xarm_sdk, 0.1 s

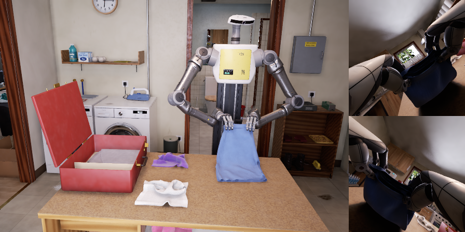R 412 -40 174, 75 19 -64, 62 15 77, 0, tips 19 49 130, 25 63 135, 7 63 135, -11 57 131. L 411 81 173, 74 -19 -64, -62 16 -77, 0, tips 19 -51 131, 25 -65 137, 7 -62 136, -11 -54 131. Base. Camera 2144 -264 729, -96 -8 -27, -9 100 1
right.set_servo_cartesian([411.7, -40.4, 174.5, 129.8, -0.1, 104.0])
right.set_gripper_position(0)
right.move_thumb(18.7, 48.9, 129.9)
right.move_index(25.3, 63.4, 135.5)
right.move_middle(7.3, 62.8, 135.0)
right.move_ring(-11.2, 57.2, 131.3)
left.set_servo_cartesian([410.8, 81.4, 173.0, -129.9, 0.2, -104.1])
left.set_gripper_position(0)
left.move_thumb(18.9, -50.7, 130.9)
left.move_index(25.1, -65.5, 136.7)
left.move_middle(7.3, -61.6, 136.3)
left.move_ring(-11.1, -53.8, 131.3)
base.move(0.0, 0.0, 0.0)

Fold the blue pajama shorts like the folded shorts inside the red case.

right.set_servo_cartesian([385.2, -40.6, 167.4, 132.4, -0.3, 104.0])
right.move_thumb(21.6, 76.4, 114.6)
right.move_index(21.1, 38.6, 124.1)
right.move_middle(6.3, 50.2, 128.9)
right.move_ring(-11.2, 56.5, 130.9)
left.set_servo_cartesian([384.3, 81.4, 165.9, -132.4, 0.3, -104.1])
left.move_thumb(22.8, -81.5, 112.7)
left.move_index(20.5, -35.4, 122.8)
left.move_middle(6.0, -46.7, 128.9)
left.move_ring(-11.2, -54.1, 131.3)
